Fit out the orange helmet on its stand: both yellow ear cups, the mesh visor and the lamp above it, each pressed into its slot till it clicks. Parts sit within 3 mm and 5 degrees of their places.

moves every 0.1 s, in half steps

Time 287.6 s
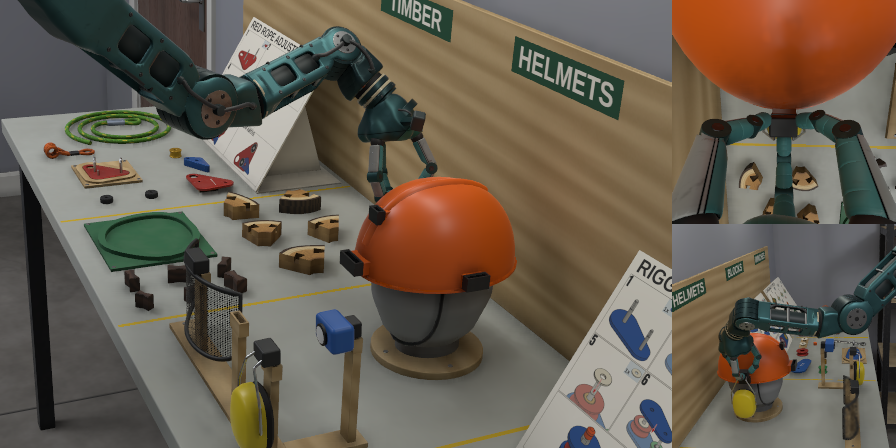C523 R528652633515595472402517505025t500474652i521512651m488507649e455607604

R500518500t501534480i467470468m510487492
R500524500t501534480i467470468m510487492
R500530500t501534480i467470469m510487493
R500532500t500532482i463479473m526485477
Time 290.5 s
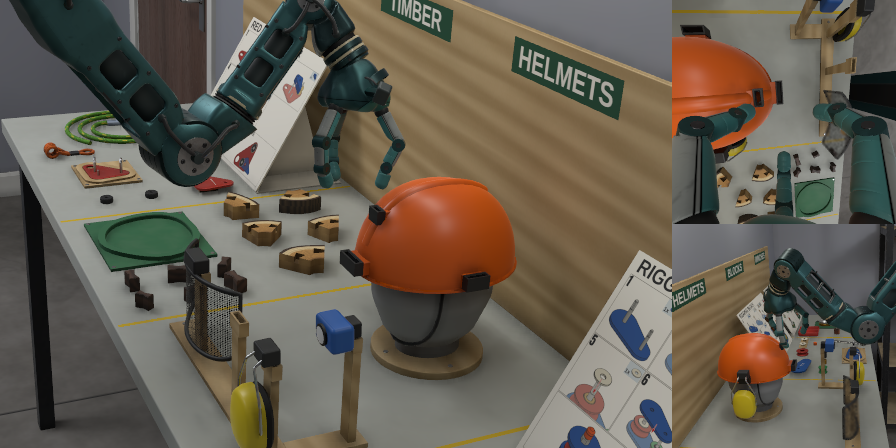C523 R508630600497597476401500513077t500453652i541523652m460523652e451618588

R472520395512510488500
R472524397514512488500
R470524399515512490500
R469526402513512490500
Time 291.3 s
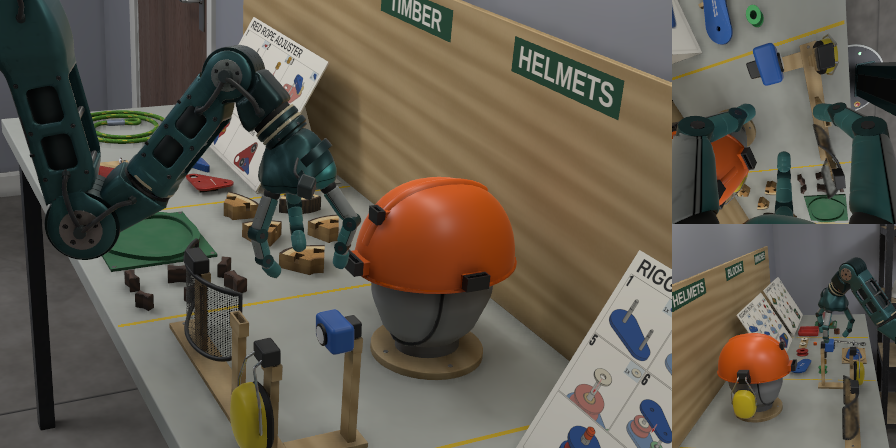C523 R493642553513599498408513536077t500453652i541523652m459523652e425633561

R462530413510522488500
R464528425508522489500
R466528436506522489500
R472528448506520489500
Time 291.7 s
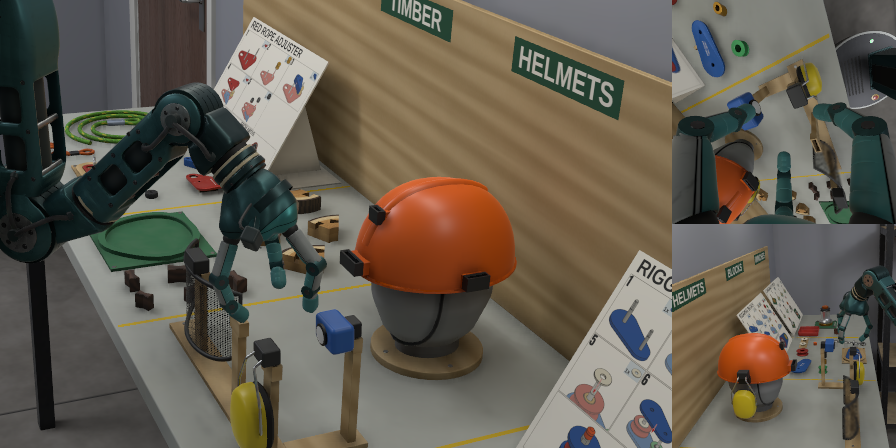C523 R485648538522598502416517552077t500453652i541523652m459523652e409635560

R477528459505516491500
R484526472501510496500
R492524485500506498500
R497514494500504498500
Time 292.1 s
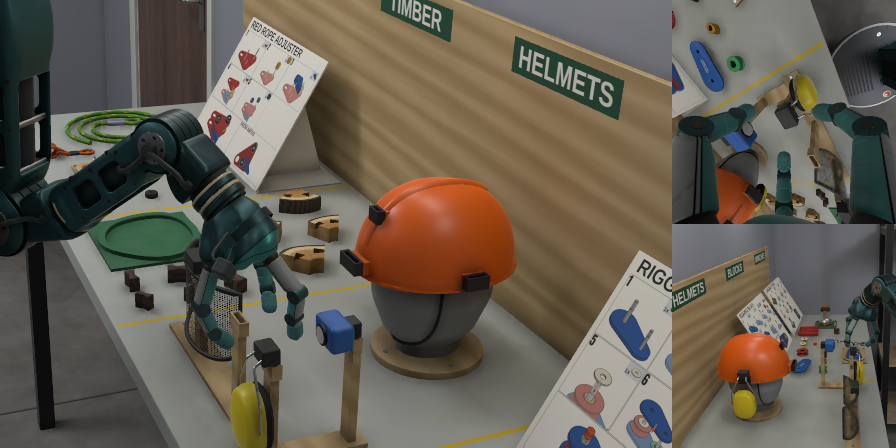C523 R483653532525597503421519558077t500453652i541523652m459523652e402634563

hold
hold
hold
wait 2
R502514498t500506500i495497500m505497500
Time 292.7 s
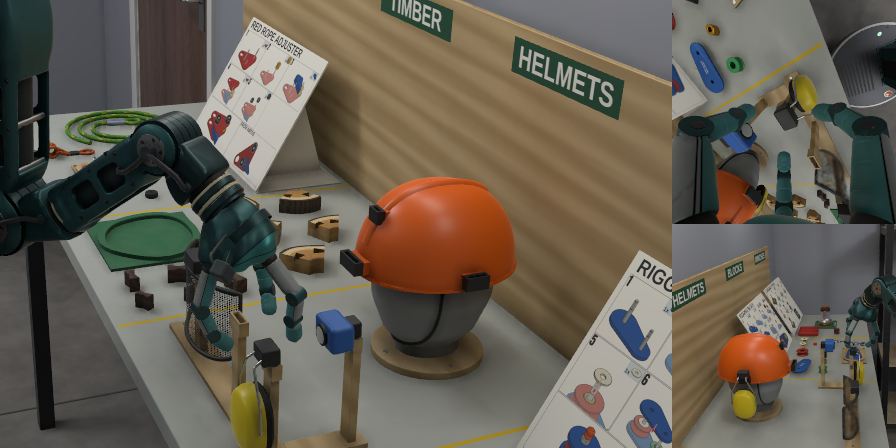C523 R483653532526597502421520558077t500453653i541523652m459523652e401634563

R502526498t500511500i491495500m509495500
R500532500t500512500i490494500m510494500
R498532500t500512500i490494500m510494500
R498524500t500512500i490494500m510494500
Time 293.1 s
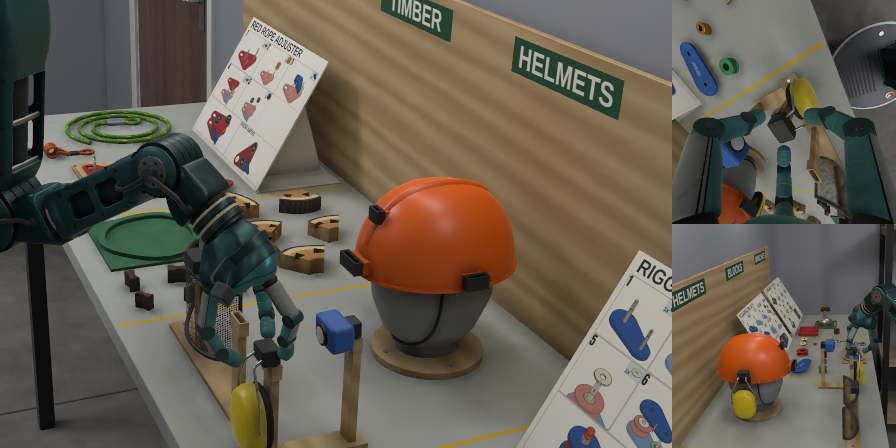C523 R483661532525597502421519558050t500468653i530517652m470517652e398634564

R500512500t500512500i490494500m510494500
R500506500t500512500i490494500m510494500
Rt500504500i490494500m499500500
Rt500503499i498499500m502499499
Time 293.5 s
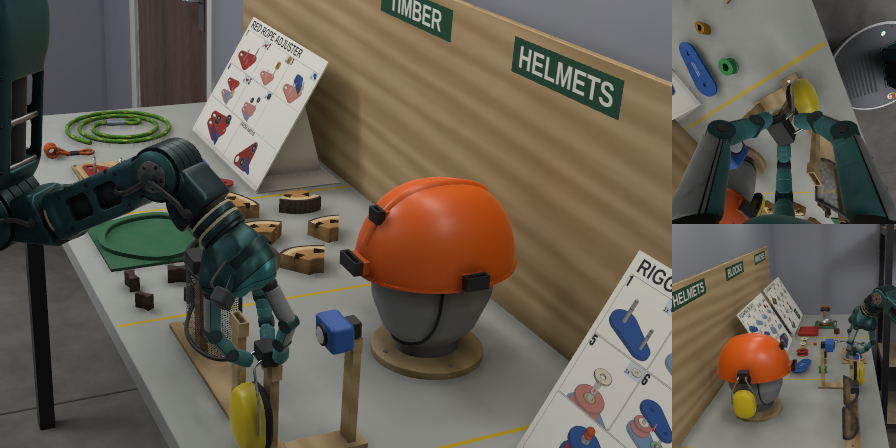C523 R483661532526597502421520558034t500475654i518510652m474515653e398634565

Rt500515493i488493493m518490492
Rt500526486i476486482m533481481
Rt500534480i468482474m541477471
Rt500533480i476486481
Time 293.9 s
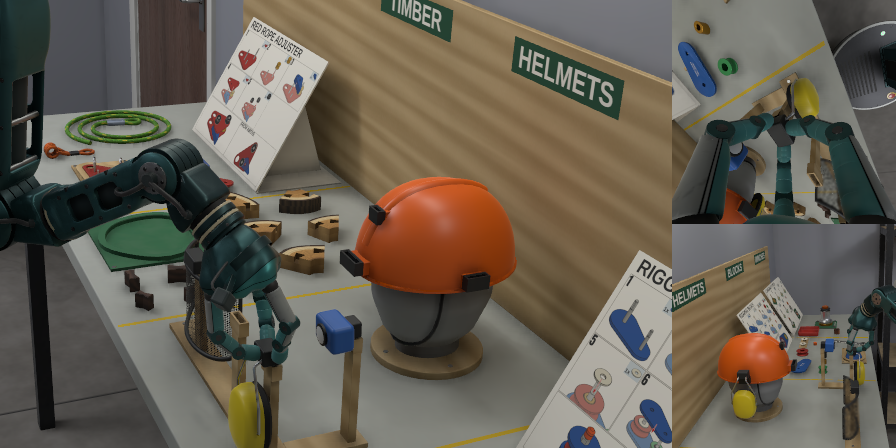C523 R483662532526597502421520558024t500477652i510506647m476514652e398634565

Ri478487483
hold
hold
R498486500
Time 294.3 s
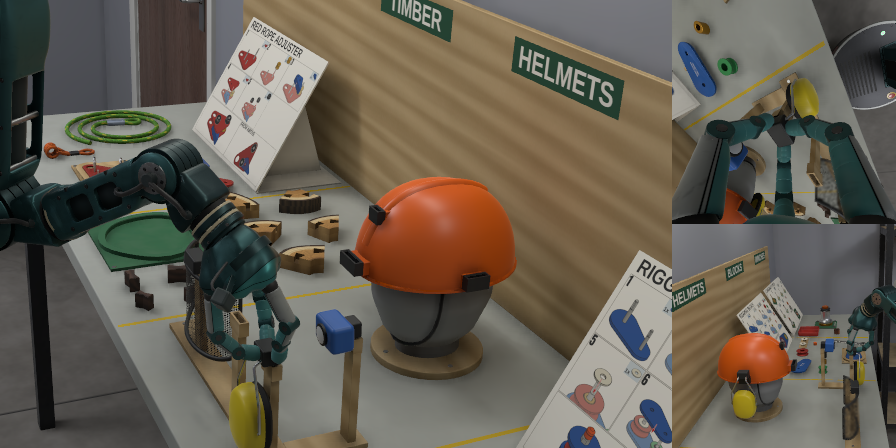C523 R483662532526597502421520558024t500477652i510506647m476514652e398634565

R498470498
R493454493499500506500
R490442485500502512500t500527485i484491489m534479478
R493430471506508515500t500525487i486493491m531481480
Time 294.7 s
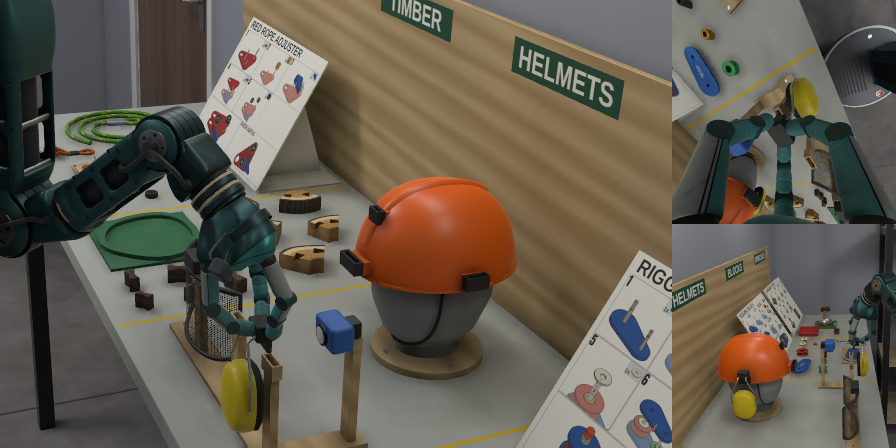C523 R481653531521598502421516559024t500477652i510506647m476514652e404634562

R503422457512510514500t500528484i483491488m535479476
R517414451515508508500t500531482i480489485m538477473
R527408451516508498500t500532480i478488483m539476470
R536410460520516483500m539476470
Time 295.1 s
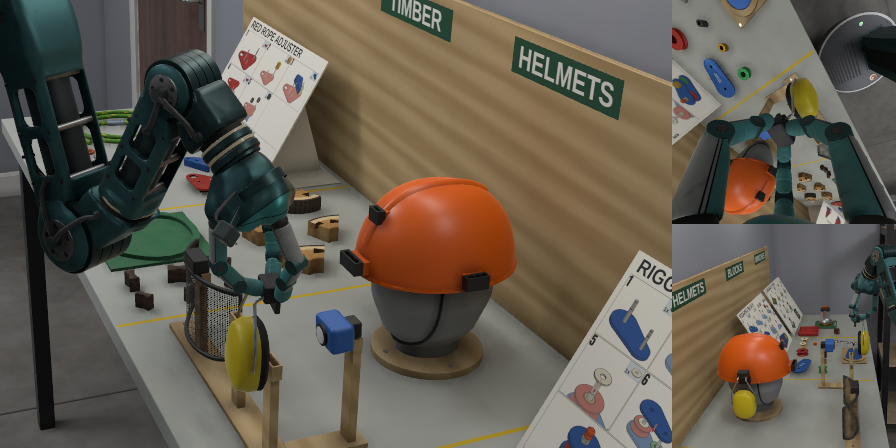C523 R484634521518598511424506565024t500477652i510506647m476514652e427632548

R542418469526530472500i478488484m539476471
R544434483538544468500t500532481i478488484m539476470
R542452496550554468500i478489484m539475470
R543472505559560473500i478489484m539475470
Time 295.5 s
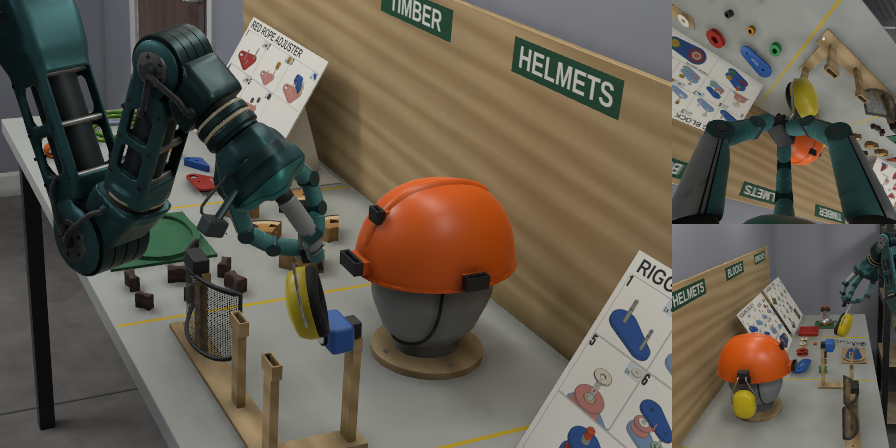C523 R495619518549582529454495589024t500477652i510506647m476514652e435628538

R544488511563562478500i478489484m539475470
R543502516564560484500t499532481i478489484m539475470
R541510518567558488500t499532481i479489484m539475470
R540516520569558489500t499532481i479489484m539475470
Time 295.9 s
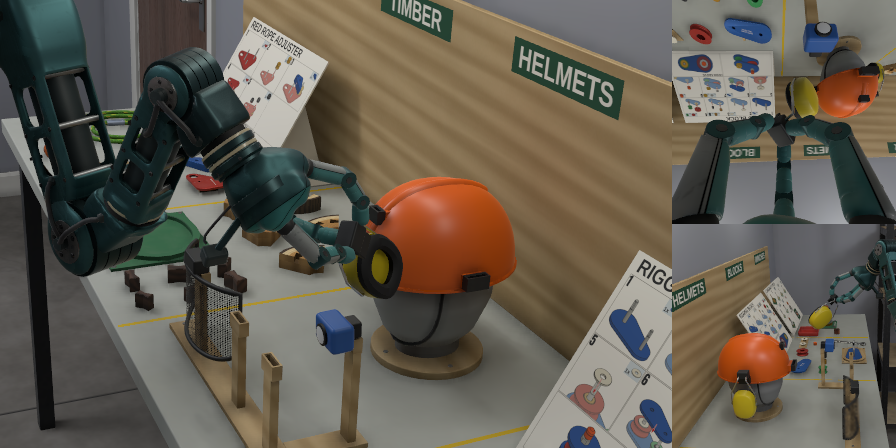C523 R506619521573558537493452588024t500478652i510506647m476514652e432629541

R540518520570556493500t499532481i479489484m539475470
R540522520570556497500t499532481i479489485m539475470
R542526522573556499500t499532481i479489485m539475470
R542526524571556503500t499532481i479489485m539475470
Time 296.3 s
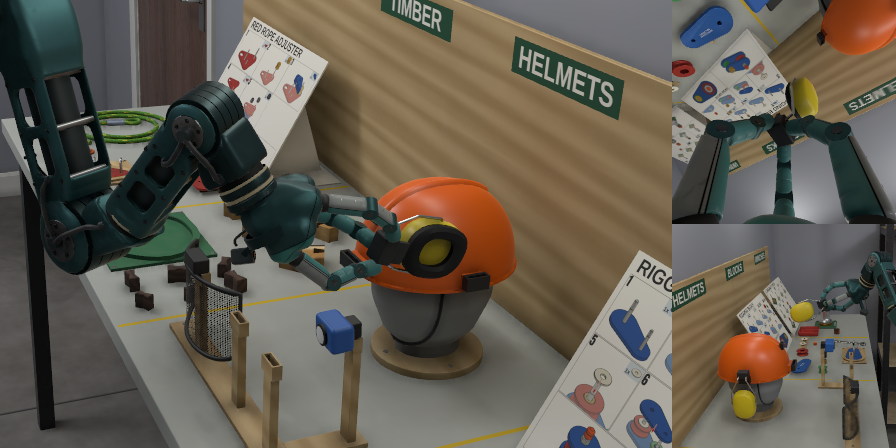C523 R515624526588538528522414546024t500478652i510506647m476514652e429631546

R540526524572554505500t499532481i479490485m539474470
R538526524572554509500t499532481i479490485m539474469
R538526524571554513500t499532481i479490485m539474469
R538526526570554518500t499532481i479490485m539474469
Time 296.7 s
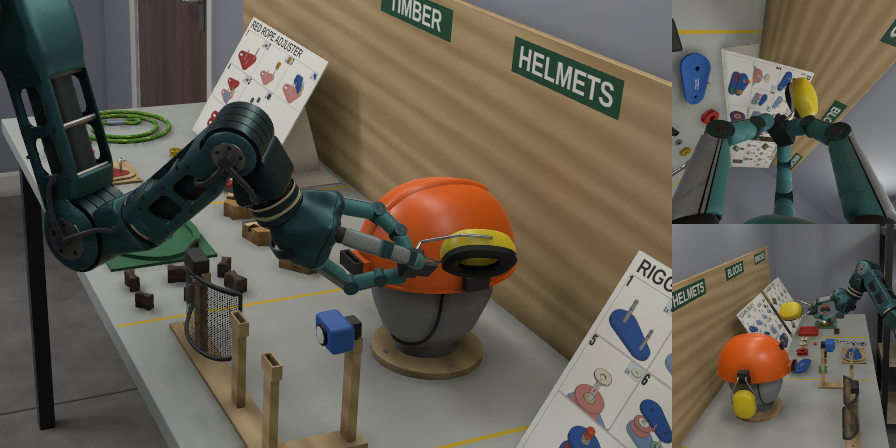C523 R524630531593536509537408484024t500478652i510506647m476514652e429631549

R537526527568554522500t499532481i479490485m539474469
R535524529567554528500t499532481i479490486m539474469
R535522531566552532500t499532481i479490486m539474469
R533520533564552537500t499532481i480490486m539474469
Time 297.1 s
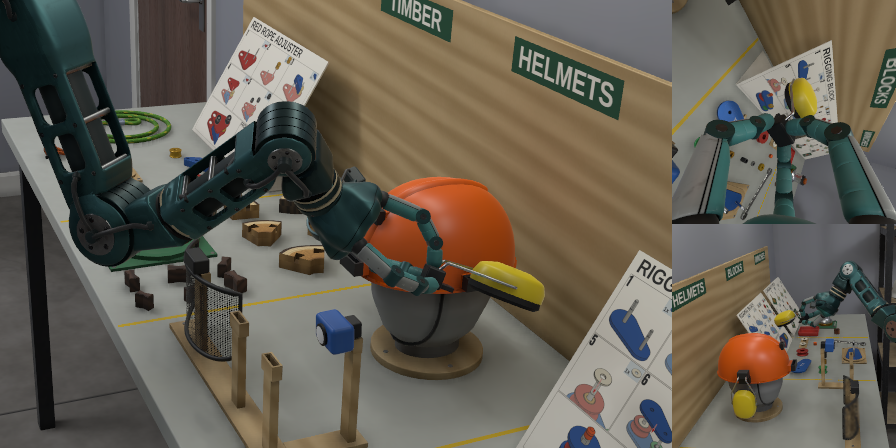C523 R531635537585552496537434434024t500478652i510506647m476514652e437629549

R532520536561552541500t499532481i480490486m539474469
R532518539556552548500t499532481i480490486m539474469
R531516542552552551500t499532481i480491486m539474469
R531512546551552553500t499532481i480491486m539474469
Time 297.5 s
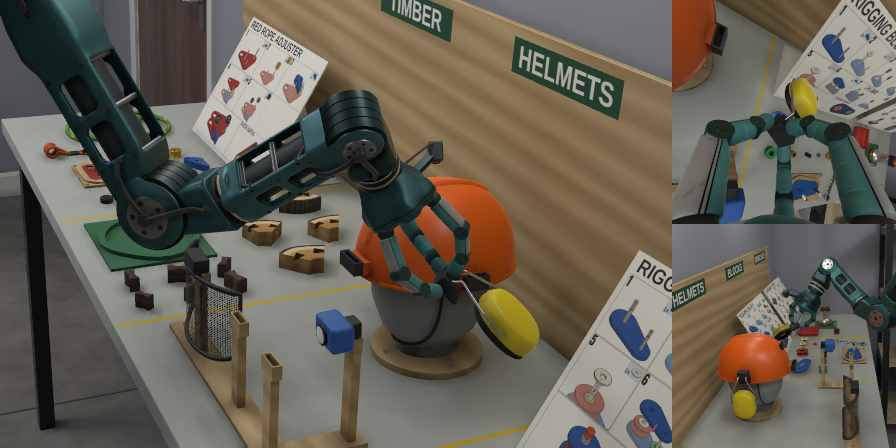C523 R538641547555584496514486402024t500478652i510506647m476514652e451622548

R530510548549552553500t499532481i480491486m539474469
R530506552542552552500t499532481i480491487m539474469
R531506556538552551500t499532481i480491487m539474469
R531504556533548543500t499532481i480491487m539474469
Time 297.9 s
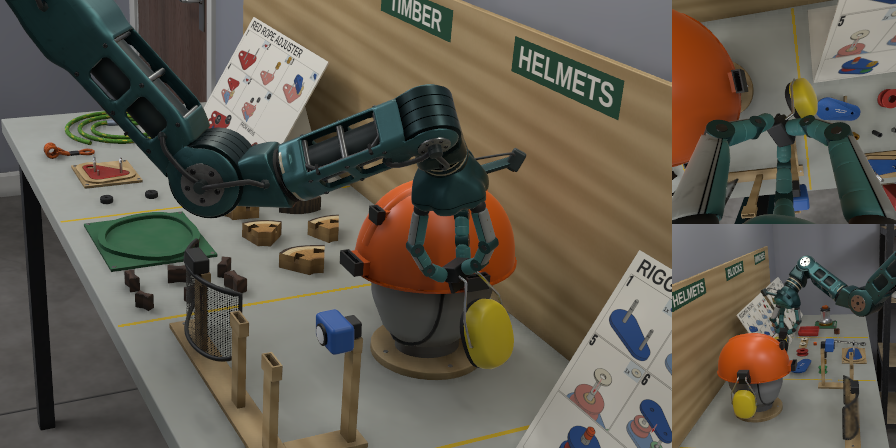C523 R544643559518598510474515405024t500478652i510506647m476514652e467612548

R530502550528542536500t499532481i480491487m539474469
R525500545521534531500t499532481i480491487m539474469
R522500539516528524500t499532481i481491487m539474469
R517500530511522517500t499532481i481492487m539473469
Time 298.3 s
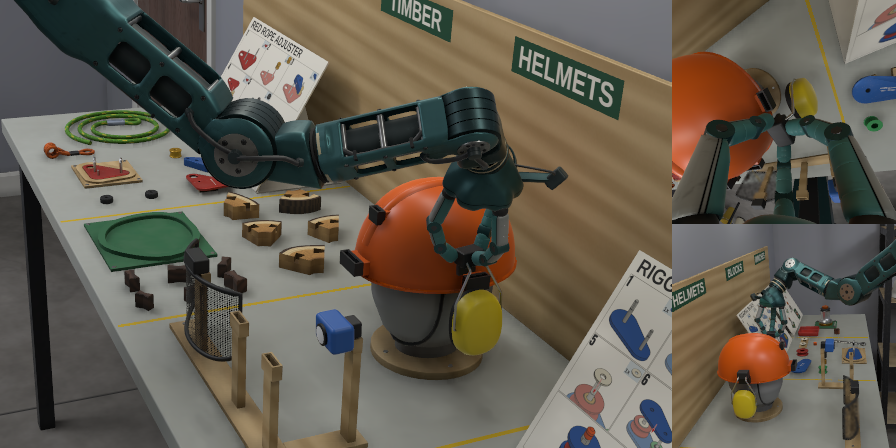C523 R549643568501598522450520416024t500478652i510506647m476514652e475603550

R512500522508516511500t499532481i481492488m538473469
R508500513505510505500t499532481i481492488m538473469
R503500504t499532481i481492488m538473469
Rt499532481i481492488m539473469
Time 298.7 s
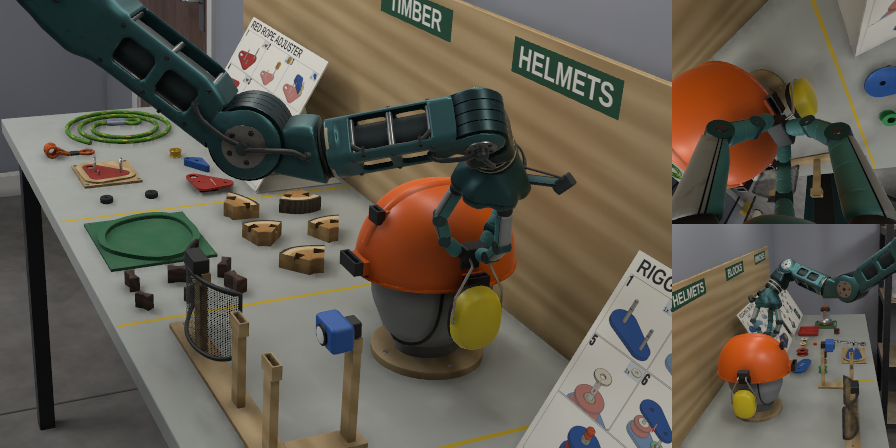C523 R551643572498597526442520421024t500478652i510506647m476514652e477600551

Rt499532481i481492488m539473468
R500500500t499532481i481492488m538473468
R508502513498500500500t499532481i481492488m538473469
R516506524494498499500t499532481i482492488m538473469
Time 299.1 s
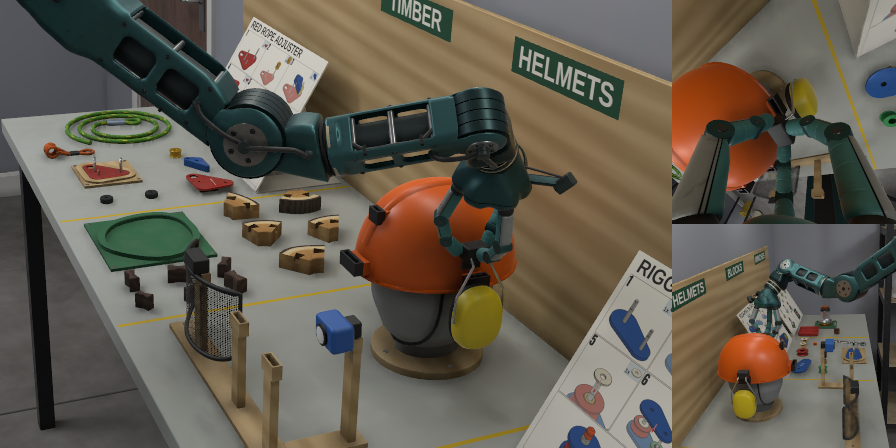C523 R551644573498597525442519421024t500478652i510506647m476514652e478600552

R518510524494498499500t499532481i482493488m538473469
R513512520496498499500t499532481i482493489m538473469
R508514511t499532481i482493489m538473469
R502512502498500500500t499532481i482493489m538473469
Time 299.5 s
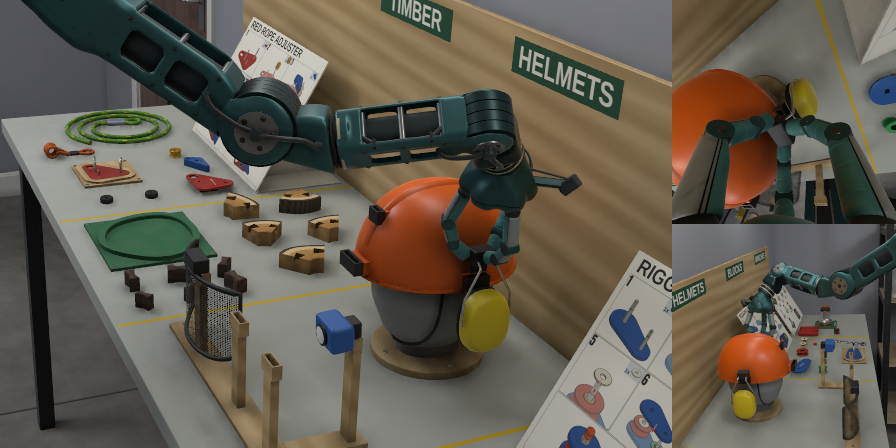C523 R554647577498598522443517419024t500478652i510506647m476514652e480597555

R500510498t499532481i482493489m538473469
R500512500t499532481i482493489m538473469
R500512500t499532481i482493489m538473469
R500510500t499532481i482493490m538473469
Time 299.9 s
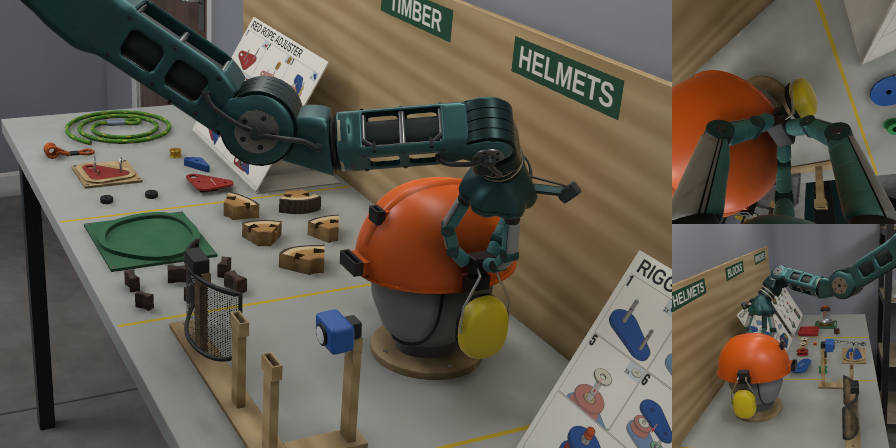C523 R554649577497598522443516419024t500478652i510506647m476514652e480597555

Rt499532481i483493490m538473469
R500502500t499532481i482493490m538473469
Rt499532481i482493489m538473469
Rt499532481i482493490m538473469
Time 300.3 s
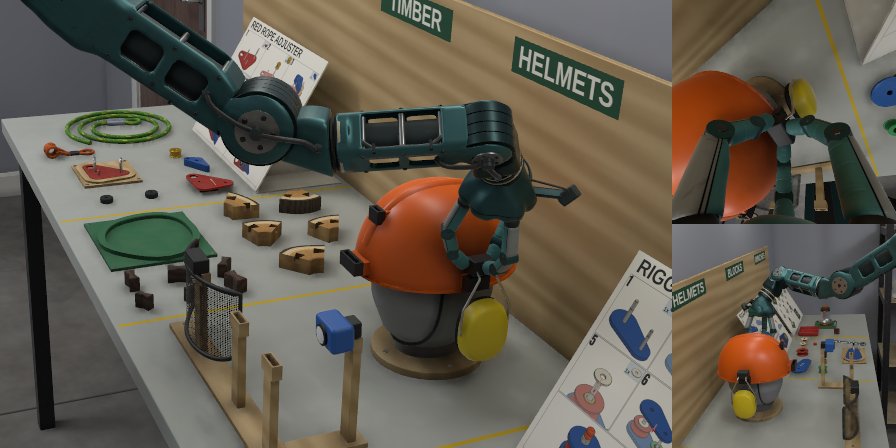C523 R554650577497598522443516419024t500478652i510506648m476514652e480597555

R500500500t499532481i483494490m538473469
R500506500t499532481i483494490m538473469
R500512500t499532481i483494490m538473469
R500516498t498532481i483494490m538473469
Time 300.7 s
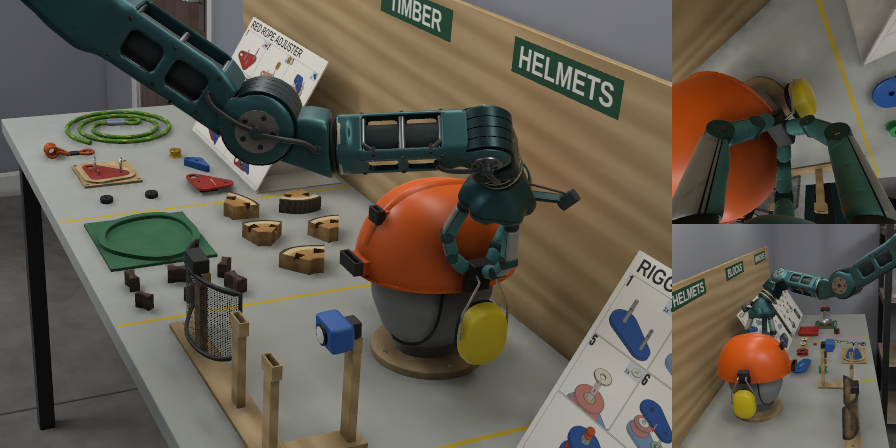C523 R554652577497598522443516419024t500478652i510506648m476514652e480597555

R500518498t498532481i483494490m538473469
R498524498t498532481i483494490m538473469
R498528498t498532481i484494491m537473469
R500532498t498532481i484495491m537473469
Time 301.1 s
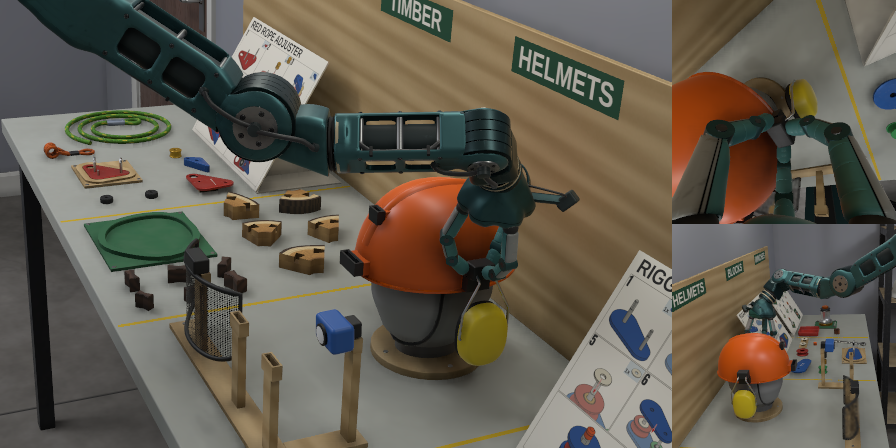C523 R555652577498597522443518420024t500477652i510506647m476514651e481596555

R500534500i477486480m539478473
R500534498
R498530498
R498522498
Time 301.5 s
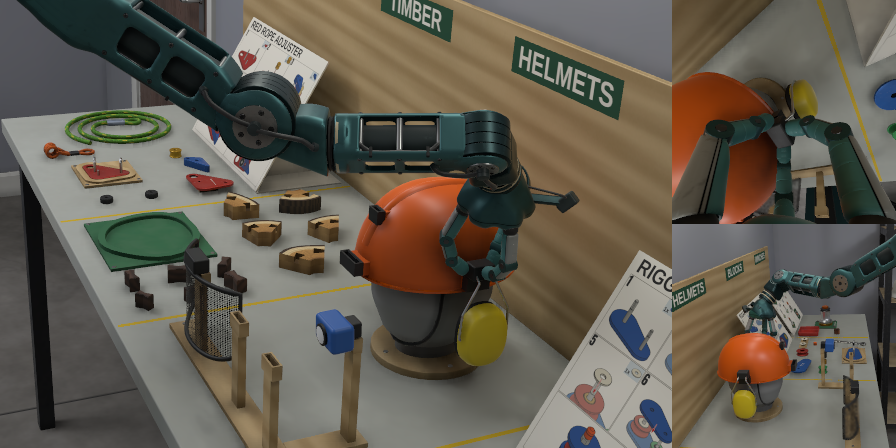C523 R555652577499597523443518420024t500477652i509505647m476514651e481596555

R498510498
R498500498
R498494498
R498492498
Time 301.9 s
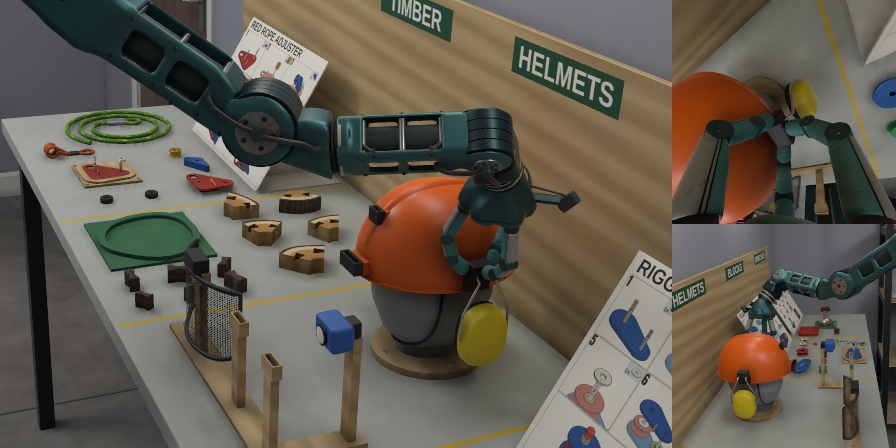C523 R555652577497598522443516420024t500477652i509505647m476514652e480597555

hold
hold
R498496498t500517492i487493491m522487489
R500498498t500501500i499500500m501500500
R499488496t500499500i501500500m499500500
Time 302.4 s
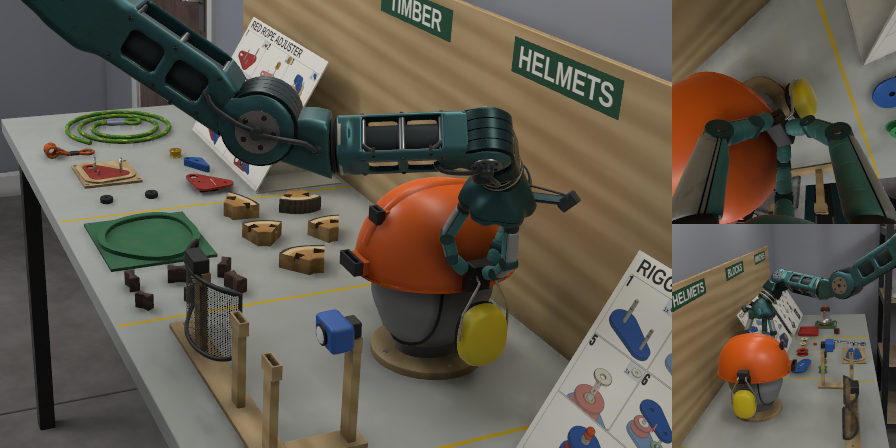C523 R554652577497598522443516420027t500475653i510506647m475515652e480597555

R501476496t500499500i501501500m499501500
R503464493t500500499i502501500m499501500
R503460491t500498499i503502500m499501499
R502462490t500491500i513508503m493504500
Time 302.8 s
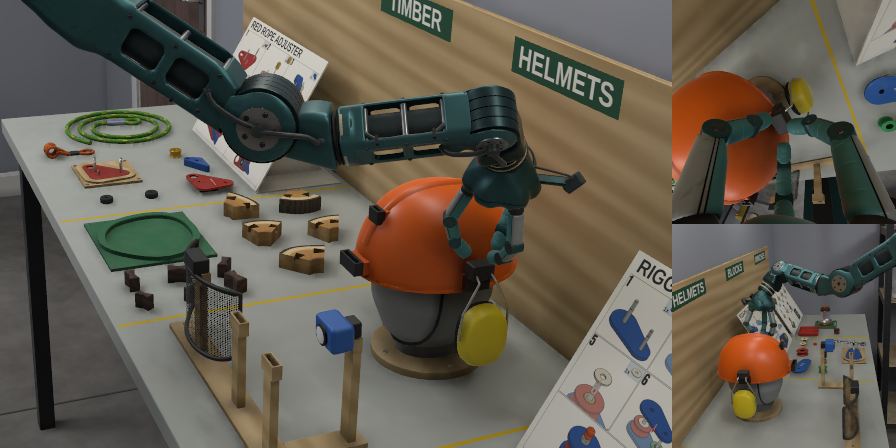C523 R555645575498598521443516419029t500474652i512507647m474515652e481596554

R503466491t500486500i520511504m488507500
R503480495t500483500i524514504m485509500
R502494498t500482500i523513503m484509500
Rt500485500i517510501m487507500
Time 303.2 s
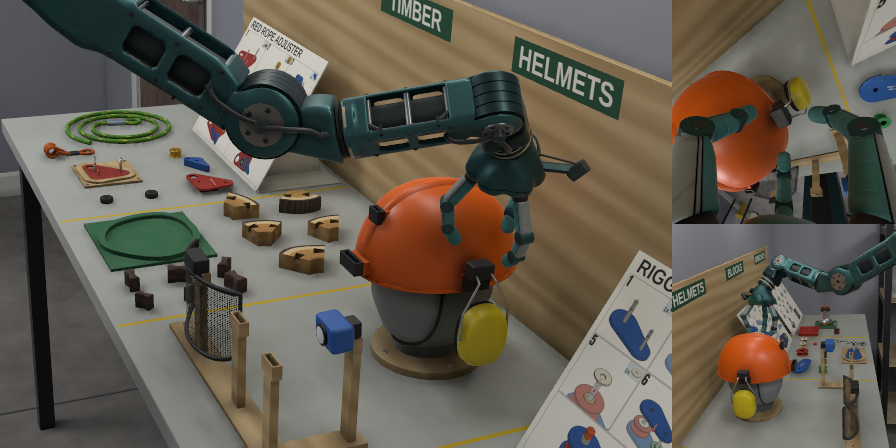C523 R556640574497598521443516419071t500456652i535520652m459524652e482594553

Rm493504500
Ri505503500m499501500
B499500500
B491500500
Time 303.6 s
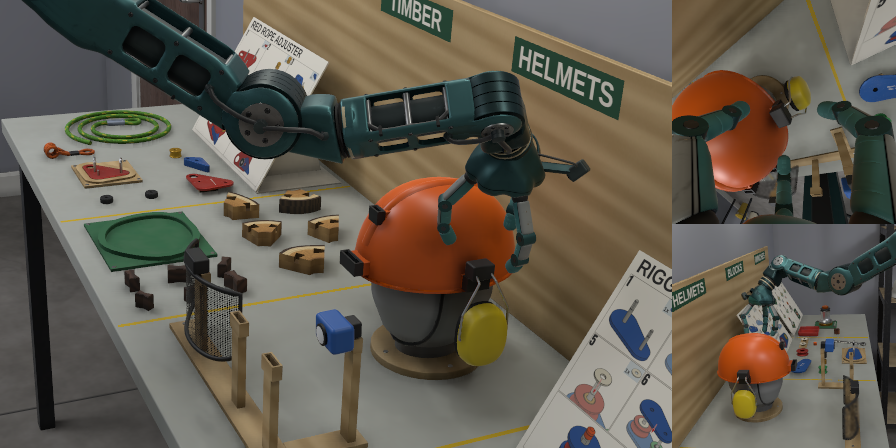C523 R555641574497598521443516419090t500447652i545526652m453527652e482594553

B476500500
B461500500
B452500500
B450500500
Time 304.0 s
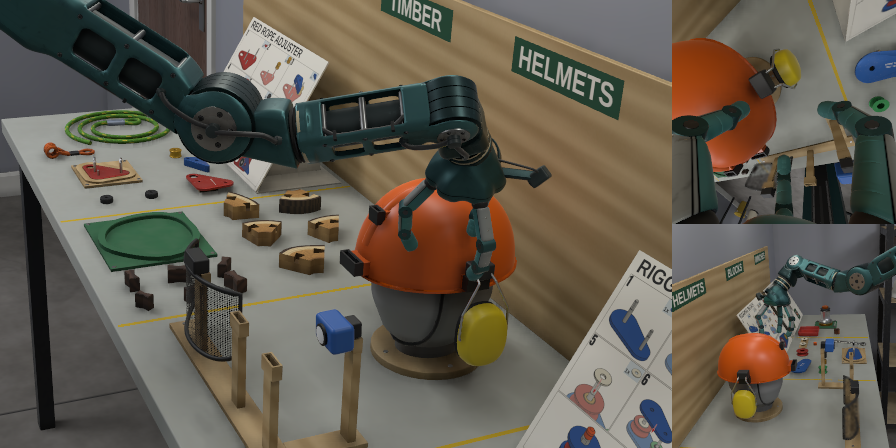C523 R539641567497598521443516420090t500447652i546526652m453527652e468594548

B456500500
B468500500
B483500500
hold
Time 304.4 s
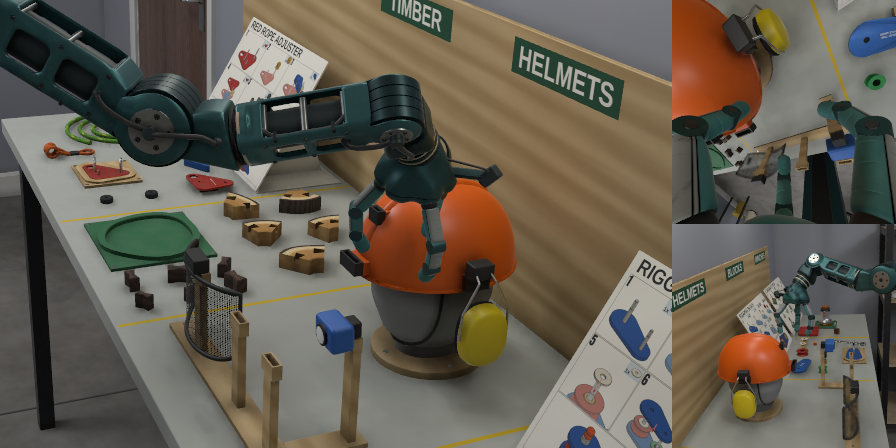C523 R527640563498598522443517420090t500447652i546526652m453527652e454595543

hold
hold
hold
hold
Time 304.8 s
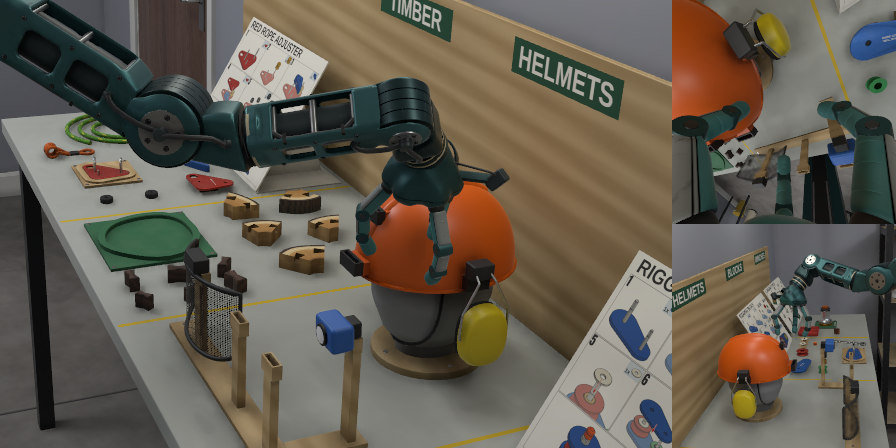C523 R529641563497598521443516420090t500447652i546526652m453527652e454594543

hold
hold
hold
R487504508500496500500
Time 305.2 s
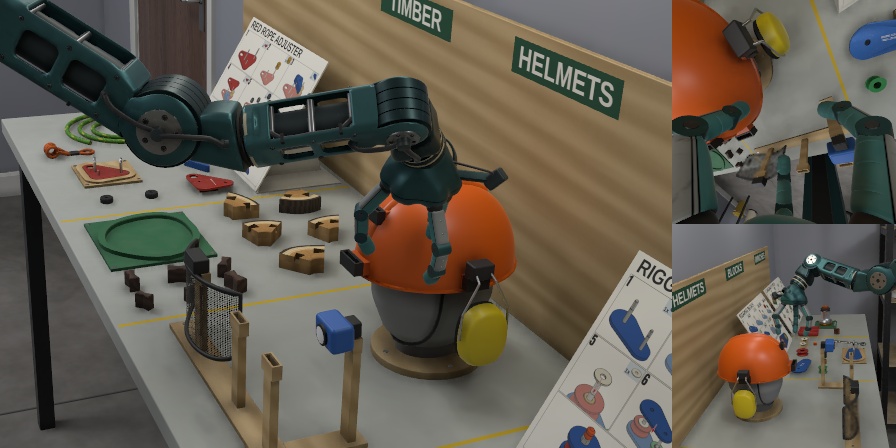C523 R528641563497598521443516419090t500447652i546526652m453527652e454594543

R464504516498490500500
R447504522496486499500
R436506528495484495500
R424508534495482493500
